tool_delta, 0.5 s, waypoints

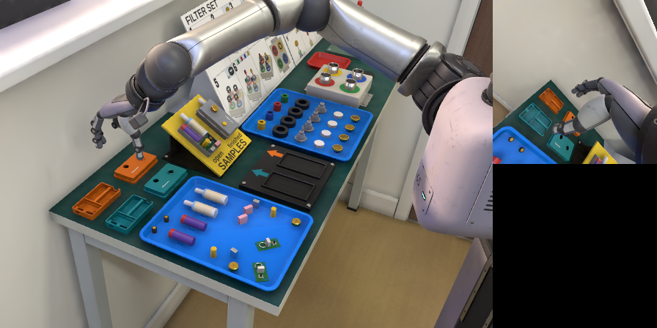R -194 523 732, -1 100 0, -91 -1 41, 68, tips 13 -2 104, 20 77 105, 5 80 105, -9 33 56. Base. Camera 697, 3 60 80, 100 -6 0

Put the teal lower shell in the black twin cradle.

R493499581500500501487t500511500i500495500m500492500r500500500 B500500500
